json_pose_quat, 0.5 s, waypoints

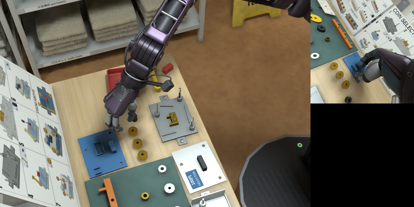R 644 -91 947, -1 0 -100, 94 35 0, 21, tips 13 22 104, 20 56 105, 5 56 105, -8 34 55, -18 33 50. Base. Camera 766 552 1923, -18 -56 -81, -94 34 -3
{"arm": {"position": [0.644, -0.091, 0.947], "rotation": [0.003, -0.570, -0.822, 0.000], "gripper": 0.021, "thumb": [0.013, 0.022, 0.104], "index": [0.020, 0.056, 0.105], "middle": [0.005, 0.056, 0.105], "ring": [-0.008, 0.034, 0.055], "little": [-0.018, 0.033, 0.050]}, "base": [0.000, 0.000, 0.000]}

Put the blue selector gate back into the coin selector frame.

{"arm": {"position": [0.686, -0.086, 0.899], "rotation": [-0.001, -0.703, -0.711, 0.000], "index": [0.020, 0.056, 0.106], "ring": [-0.008, 0.034, 0.056]}}
